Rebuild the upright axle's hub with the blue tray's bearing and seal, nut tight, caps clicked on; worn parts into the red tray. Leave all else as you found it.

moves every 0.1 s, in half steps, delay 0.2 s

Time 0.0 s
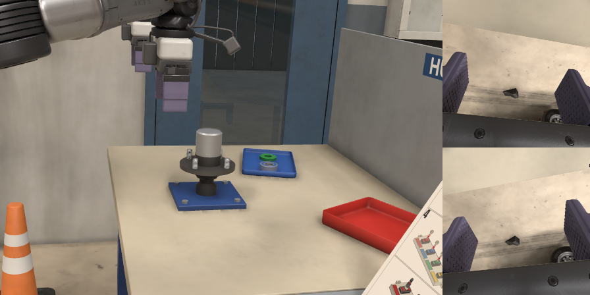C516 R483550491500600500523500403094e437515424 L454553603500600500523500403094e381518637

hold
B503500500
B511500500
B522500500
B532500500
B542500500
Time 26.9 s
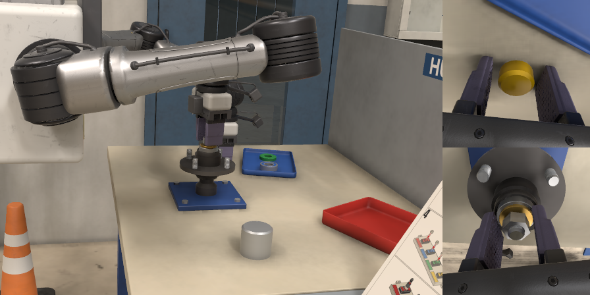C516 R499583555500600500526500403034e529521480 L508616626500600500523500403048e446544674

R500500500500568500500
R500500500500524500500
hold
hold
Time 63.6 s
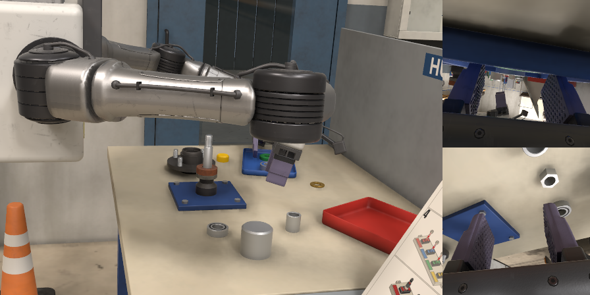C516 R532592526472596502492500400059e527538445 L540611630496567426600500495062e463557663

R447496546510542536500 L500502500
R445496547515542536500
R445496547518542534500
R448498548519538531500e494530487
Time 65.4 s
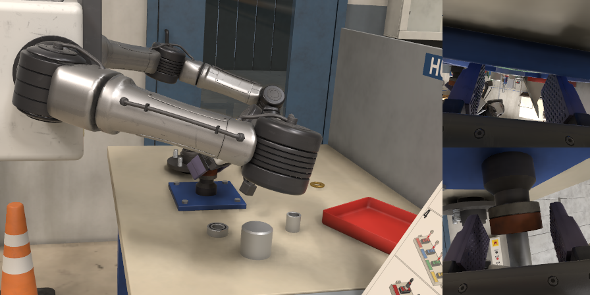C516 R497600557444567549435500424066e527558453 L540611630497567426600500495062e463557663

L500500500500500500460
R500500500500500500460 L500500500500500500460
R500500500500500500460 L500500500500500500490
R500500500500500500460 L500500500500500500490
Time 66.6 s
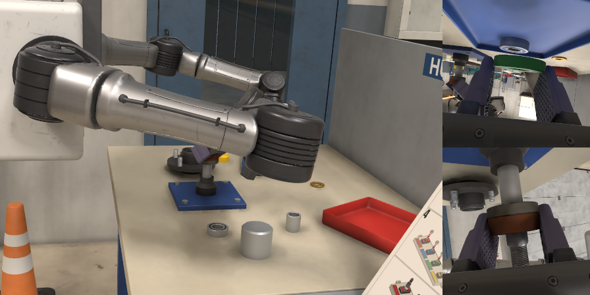C516 R497587557444567549435500424044e529549453 L539596629497567426600500496044e460549666

R504432499 L460460423e469478519
R522448493498502501500 L454470412498498501500e474480515
R551470482500508500500 L454472408
R580496472500512500500 L454474408498498501500
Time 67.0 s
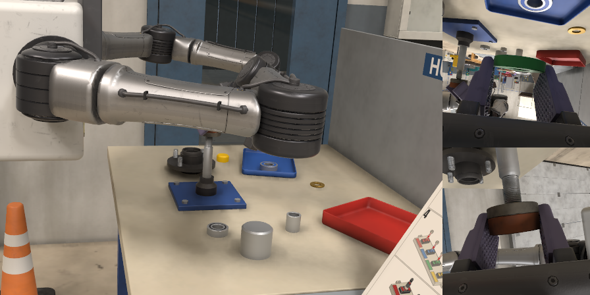C516 R498571557444567549435500424044e529542452 L532584616498567426600500497044e454543670

R597510468500512500500 L453474406
R603522466500514500500 L453476406499498498500
R604528465500516500500e491510472 L454474408499498498500
R604530465500516500500 L453472406500498500500
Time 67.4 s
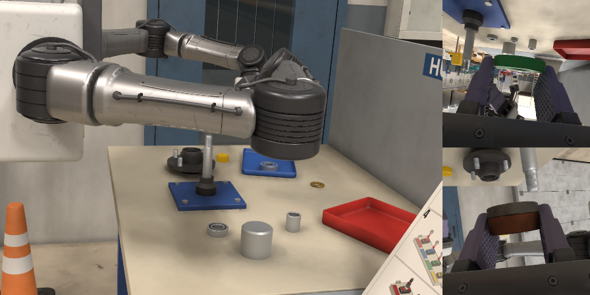C516 R515571550448567553429500430044e527545444 L522579596498567426600500498044e452540671

R604532465499514498500 L453474406498498501500
R604534465499514498500 L453478406498498501500e528474484
R604532465499514498500 L452480409500498500500e535466476
R604532465500516500500 L454484408500498500500e540462473
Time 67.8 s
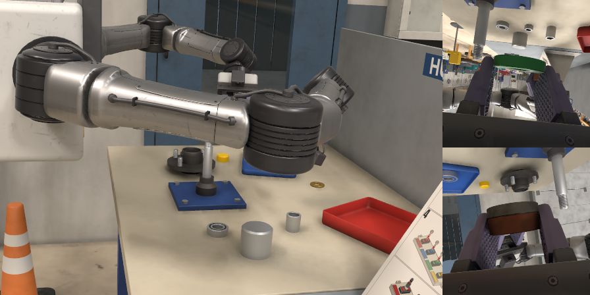C516 R538577543454567558421500438044e525548441 L511573575500567426600500500044e456535669

R603530466500516500500 L454490408500498500500e547464466
R603530466499514498500 L462500427500498500500e542474466
R603532466499514498500 L478516457e527488479
R596538470499514498500 L490520482
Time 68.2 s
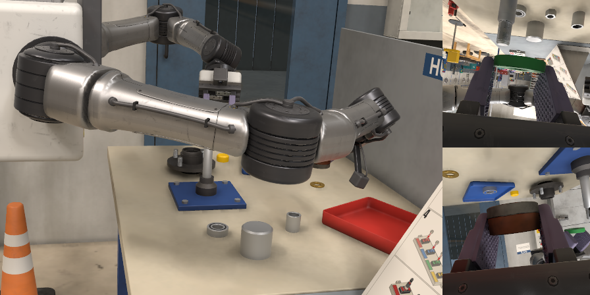C516 R561584535460567563415499448044e526551444 L501570555501567426600500502044e466527662

R581548476499512498500 L497510495
R556554483500510500500
R530554491
R511540498
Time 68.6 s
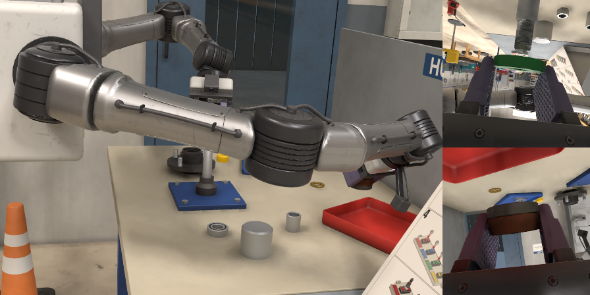C516 R580593528467567566410499456044e528556452 L499573552502567426600500502044e468527660

R501518502
hold
hold
R500516500 L502518499
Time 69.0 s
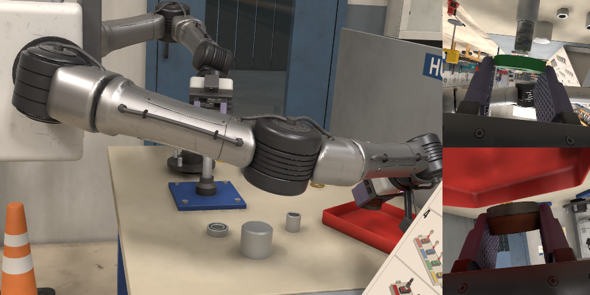C516 R582600527468567567410499457044e528558454 L499573552502567426600500502044e467527660

R500532500 L502536499
R500542500 L499544498
R501540502e498514511 L498546501
R501534502e498510511 L500550500
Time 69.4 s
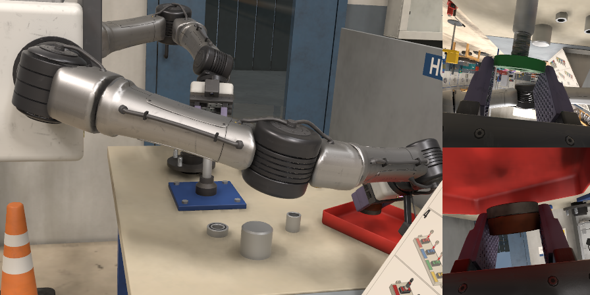C516 R582604527468567567410499457044e527561456 L499578551501567426600500502044e469531660

R500524500499500498500 L500556500
L502562499
L500562500
L500550500
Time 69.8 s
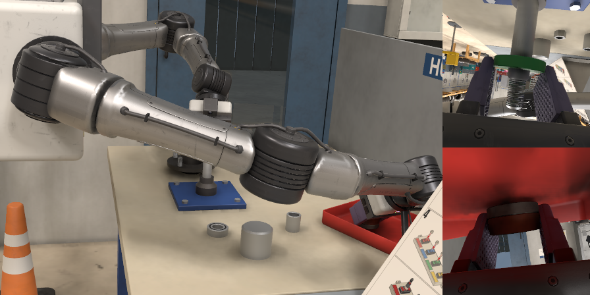C516 R582611527468567567410500457044e527563457 L499590551501567426600500502044e471537659

R500502500 L500536500
L501518502
hold
hold
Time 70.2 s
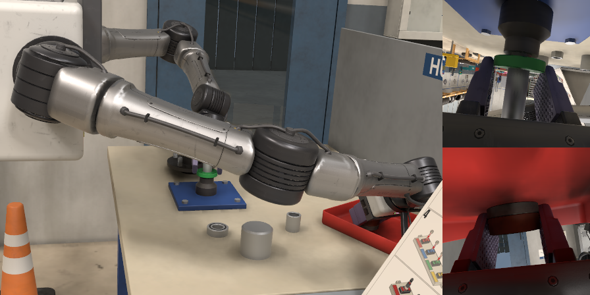C516 R582611527468567567410500457044e527563457 L499600551501567426600500502044e472542658

R500502500500500500516 L500502500500500500516
hold
hold
hold
hold
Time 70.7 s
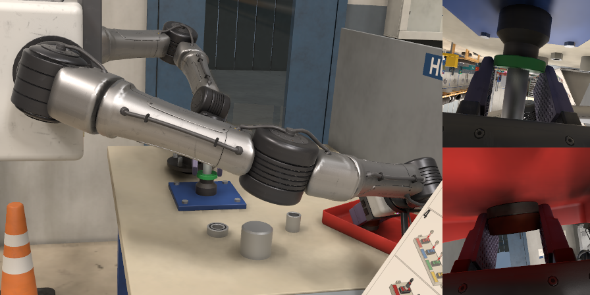C516 R582611527468567567410500457044e527563457 L499600552502567426600500502048e471542658

hold
R500496500 L501496504
R500472500 L499488523e482490517
R500446500 L499478544
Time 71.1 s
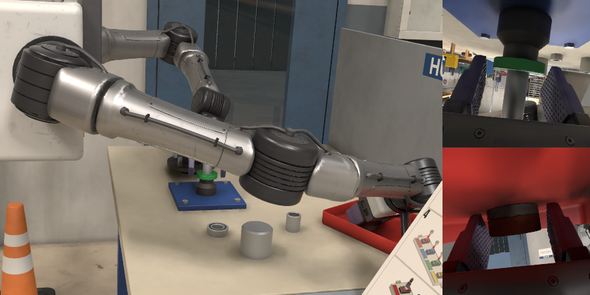C516 R582611527468567567410500457060e527563457 L499600552502567426600500502060e471542658

R500420500499498498500 L500470563
R494412499496494498500 L504466573
R481426494492484496500 L518472575
R466454489484470491485e505454494 L535482573500502500503
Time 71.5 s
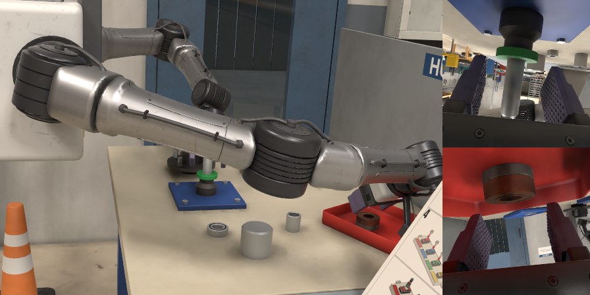C516 R582598527468568566410500456060e528556453 L499595562502567426600500502060e460541667

R454482486478456486500 L554492572
R445500484476448480500 L570496573500504500500
R444510482476444475500 L575500574
R443510481476442473500 L577500573500504500500e514504493
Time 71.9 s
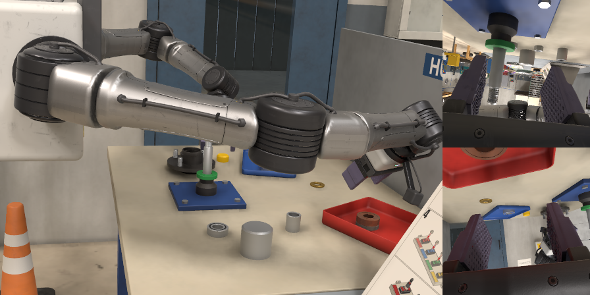C516 R574590525460578547424500435060e529548452 L508591578501567426600500501060e453543671

R443510481480442470500 L577502573500504500500
R446510481484442470500e495472479 L579500572500504500500
R448508485489444469500 L574506568
R449508486490444468500 L569512565502502499500
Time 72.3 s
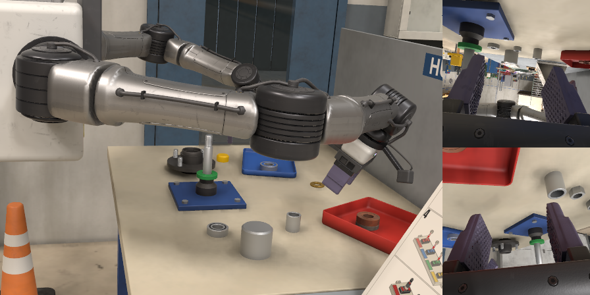C516 R561592521465592517458501409055e528542448 L525591595498566425600500498063e457545668

R449508486493444466500 L554532550
R450510488499446467500 L535552534503502501500
R457524491502454472500 L519558516
R466538492502464479500 L508550504
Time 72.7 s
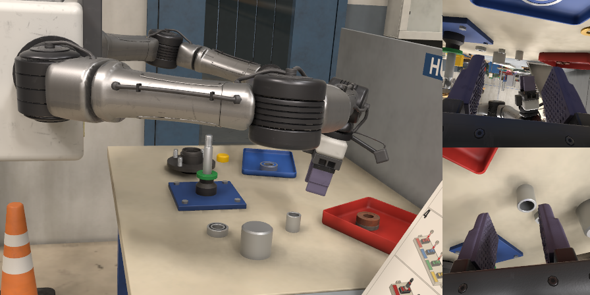C516 R551594518486599500499500400045e526539442 L538595607497566425600500496063e463549664

R481546496502478489500 L503530501
R493542500501490494500e500512500 L500510500
R498528501e501506502 Le498494501
hold
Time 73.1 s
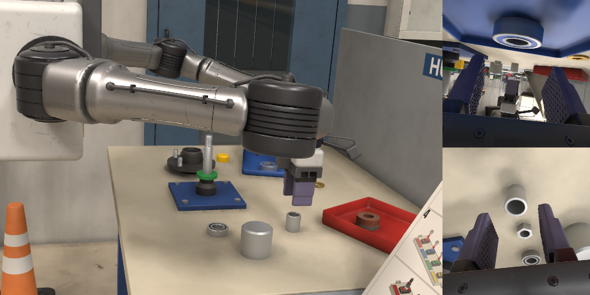C516 R545601517500600500522500402045e525542439 L540604608496567426600500495063e465553662

hold
hold
L494516495
L490530492
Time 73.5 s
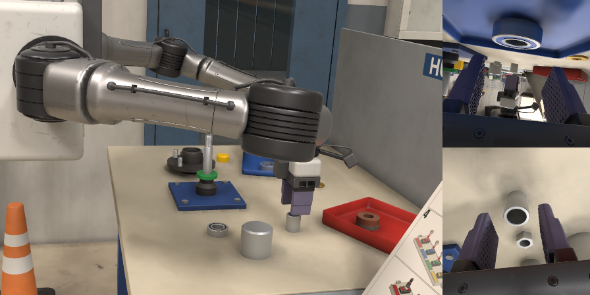C516 R544604517501600500523500403045e525543439 L540604608497567426600500495063e465552663

L493534493
L499530498
L500518500
L500506500
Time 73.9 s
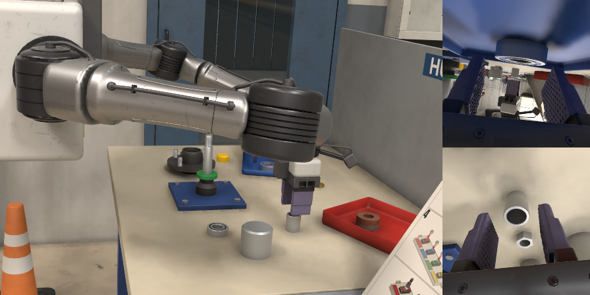C516 R544604517500600500523500403045e525543439 L538610607496567426600500495063e465556662

hold
hold
L500500500500500500460
L500500500500500500460
L500500500500500500460
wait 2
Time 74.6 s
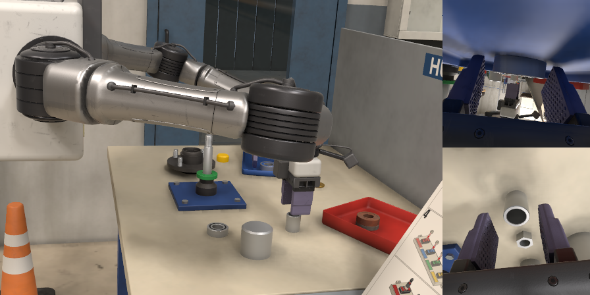C516 R544604517500600500523500403045e525543439 L538611607497567426600500495063e465556662

L500500500500500500460
L500500500500500500460
L500500500500500500490
L500494500500500500490
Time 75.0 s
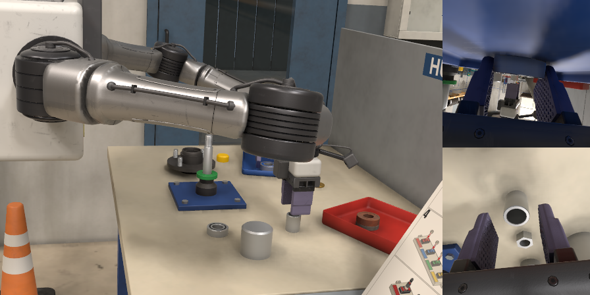C516 R544604517500600500523500403045e525543439 L538611607497567426600500495044e465556662

L500472500500500500490
L500444500
L500418500e493454512
L495404493e487450513
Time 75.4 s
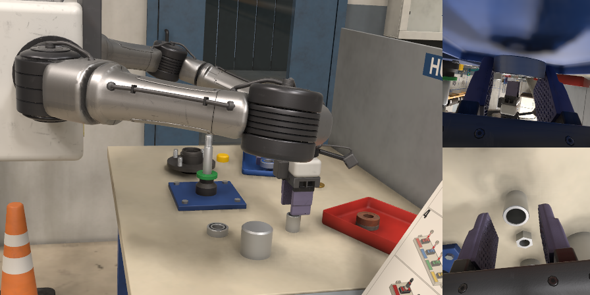C516 R544604517500600500523500403045e525543439 L538605607497567426600500495044e464553663

L483410475e481456515
L468428454498498501500e483462514
L454448432
L443458420498498501500
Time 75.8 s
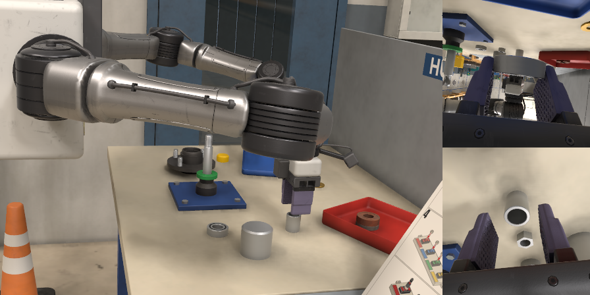C516 R544605517500600500523500403045e525543439 L535587602497567426600500496044e461544666

L438460414499496498500
L440462415
L440462415500498500500
L440464413498498501500e508466494
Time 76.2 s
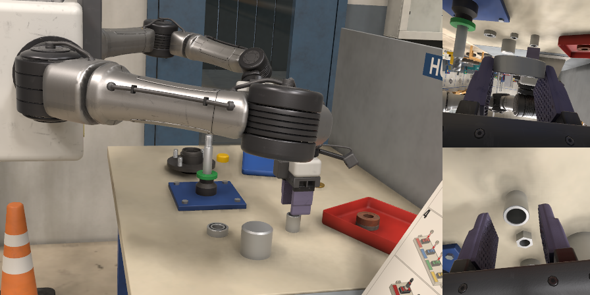C516 R544604517500600500523500403045e525543439 L522578584499567426600499499044e458538668

L440468413498496501500e515460487
L440474413
L438484414500498500500
L441490417500498500500
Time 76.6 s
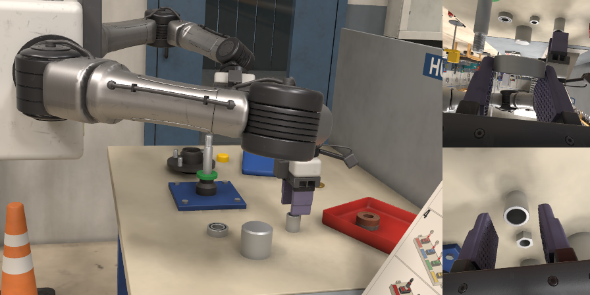C516 R544605517500600500523500403045e525543439 L509572565501567426600500501044e461531665

L459506441
L479518469
L493516490
hold
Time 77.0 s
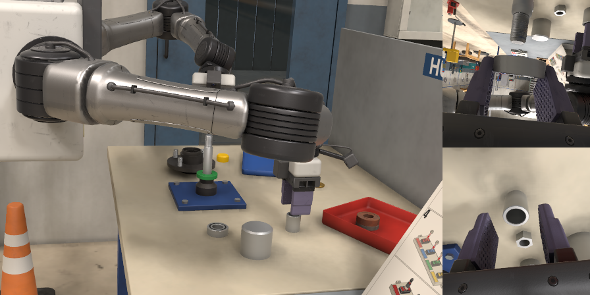C516 R544604517500600500523500403045e525543439 L499572552501567426600500502044e467525660

L500502500
L500500500
R500502500 L500502500
R499516498 L500516500
R499530498 L502532499
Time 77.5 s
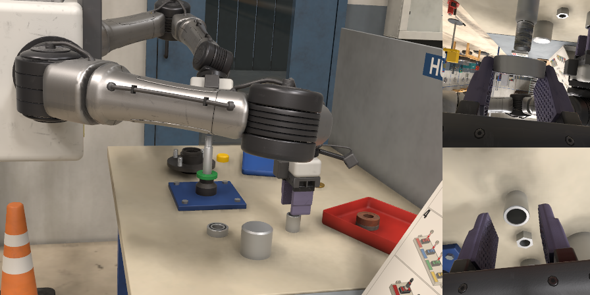C516 R544604517500600500523500403045e525543439 L499574552501567426600500502044e468526660

R499532498 L501540497e509510496
R500526500 L500542500500498500500
R500516500 L500544500
L500550500
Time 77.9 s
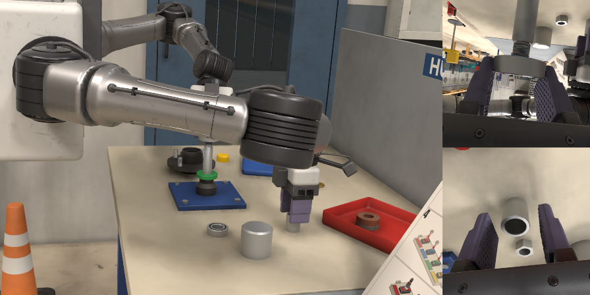C516 R544610516500600500523500403045e525546439 L499580551502567425600500502044e469529659

R500500500 L500556500
L500556500
L501544502
L500530500
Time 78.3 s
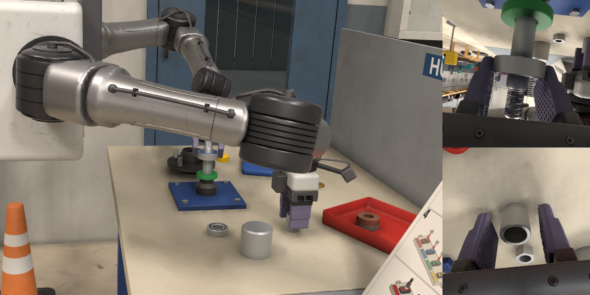C516 R544611517500600500523500403045e525546439 L499592551502567426600500503044e471535658

L498516501
hold
hold
hold
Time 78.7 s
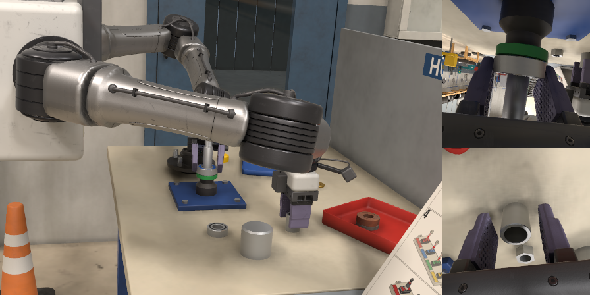C516 R544611517500600500523500403045e525546439 L499598551502567426600500503044e472537658

R500500500500500500460 L500500500500500500516
R500500500500500500460
R500500500500500500460
hold
R500500500500500500460
R500500500500500500467
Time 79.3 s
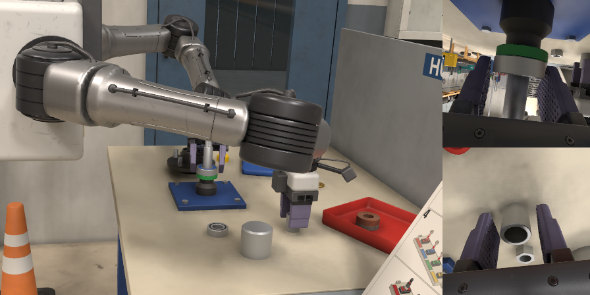C516 R544611517500600500523500403033e525546439 L499598552502567426600500503060e472537658

hold
hold
R500496500 L501498504
R500476500 L500490522
R500450500 L501478543
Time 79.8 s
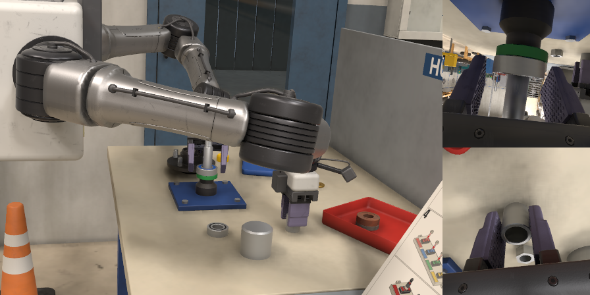C516 R544611517500600500523500403028e525546439 L499598552502567426600500503060e472537658

R499424503 L499470562500502500500
R496410505 L495466571502504499500
R485412513e501452504 L492474566507514500500
R470422523e504456517 L489486558516526499514
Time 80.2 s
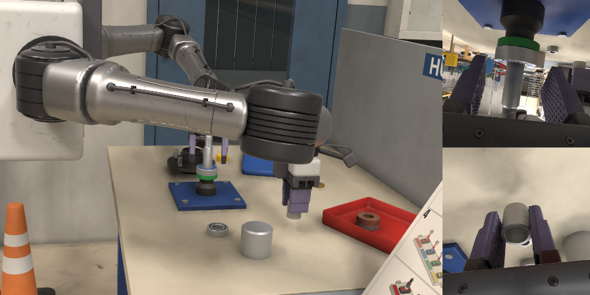C516 R544599517501600500523500403028e524540438 L499592562502567426600500502060e460538667

R454438539e508462529 L486498551525540497500
R440452553 L484506547531550496500e513474491
R430458560 L480510545533554492500e520470486
R428460561 L483510546533554487500e516472489
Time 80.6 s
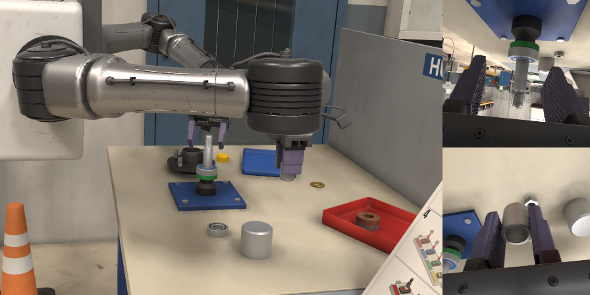C516 R536584523501600500523500403028e526531444 L496590574487576437598499479065e457535668

R426462563 L483510546530554484500e514474488
R426464563 L486510546529556482500
R425466564 L487508545527556479500
R424474562 L488508547526554477500
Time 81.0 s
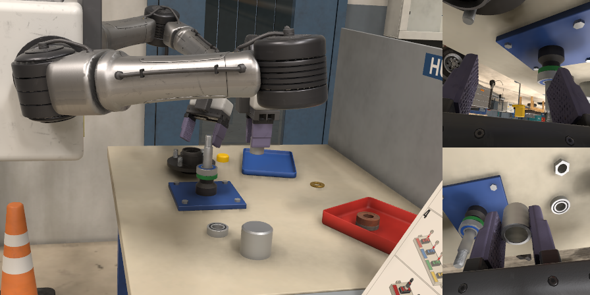C516 R522576535501600500523500403028e528526454 L493592583476589460585499447074e459530667

R425482564 L487508545524554474500
R430490560 L489508544520554472500
R451506541 L492508542516552470500e471490515
R475520520501500502500 L493512536512546472500
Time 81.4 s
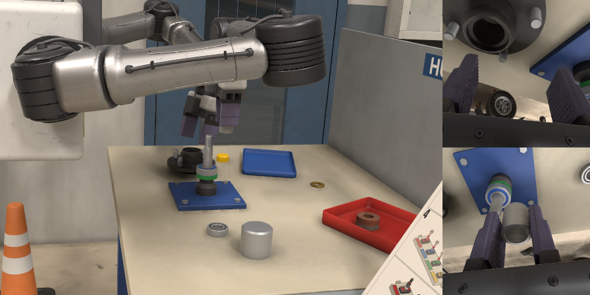C516 R504570551501600500523500403028e529521475 L490594594484598490551499414074e457527668

R493518505 L496520522508532483500
R500506500 L498528511502516492500
L499520503
L500506500502500499500
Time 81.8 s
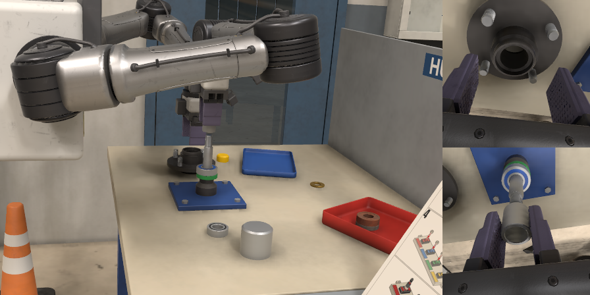C516 R499573555500600500523500403028e529522479 L488597601499600500524500403074e452528670

L500500500
hold
R500502500 L500504500
R500514500 L500520500
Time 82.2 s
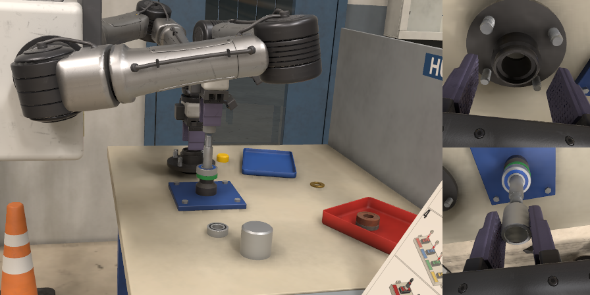C516 R499573555500600500523500403028e529522479 L488599601500600500523500403074e452528670

R500528500 L497536499
R500536500 L497538499
R498538501 L499532498
R500538500 L500518500
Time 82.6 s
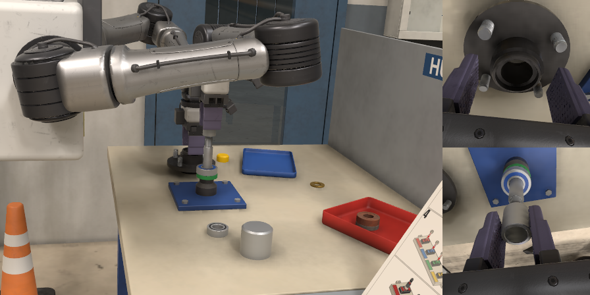C516 R499577555500600500523500403028e530525479 L488604601500600500523500403074e453532670

R500540500e502518503 L500506500
R500542500e502520503
R500546500e502522503
R500538500e503522501 L500500500
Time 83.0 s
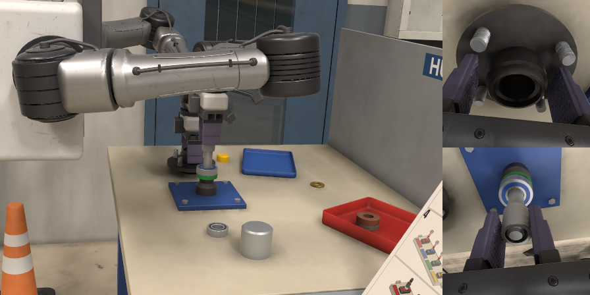C516 R499586555500600500523500403028e530530480 L488607601500600500523500403074e454533670

R500526500
R500514500
hold
hold
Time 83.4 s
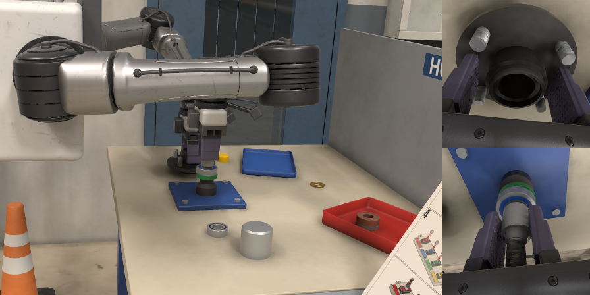C516 R499593555500600500523500403028e531534480 L488607601500600500523500403074e454533670

R500500500500500500515 L500500500500500500460
L500500500500500500460
L500500500500500500460
hold
L500500500500500500460
L500500500500500500460
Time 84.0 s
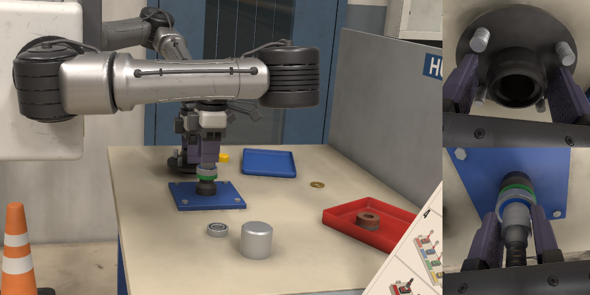C516 R499593555500600500523500403040e531534481 L488608601500600500523500403066e454533670

L500500500500500500490
L500500500500500500490
R500486500 L500486500500500500490
R502462499 L500462500e491474504
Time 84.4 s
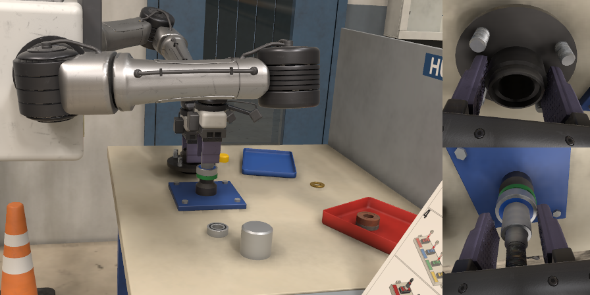C516 R499593555500600500523500403043e531534481 L488608601500600500523500403058e454533670

R502438499 L503428501e485456503
R502422503 L506394501e478450503
R503424493 L506386491499496498500e483444497
R505440475498504501500 L509394474499492498500e503442486
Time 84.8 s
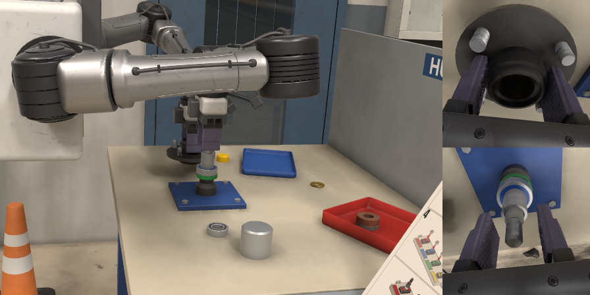C516 R499581554500600500523500403043e530526479 L488595601499600500523500403058e451527670

R510468444498510501515 L513406452500488500500e528442471
R516496417500514500500 L519414436500482500500e547440456
R517518401500516500500 L523424424499478498500e556442444
R516534404500518500500 L524436415501476497500e564444434
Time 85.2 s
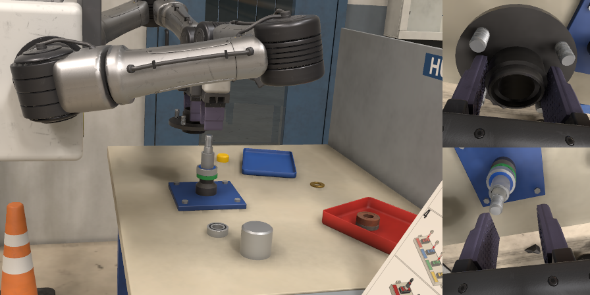C516 R501573543500600500517500401045e529522467 L490576592499600500533500405058e456515665

R515546409500518500500 L523452409502476499500e568450426
R513556413498518501500 L524466404500476500500e569456416
R513562416498518501500 L526480400499478498500e567464413
R513566420500516500500 L527486401499478498500e563472408
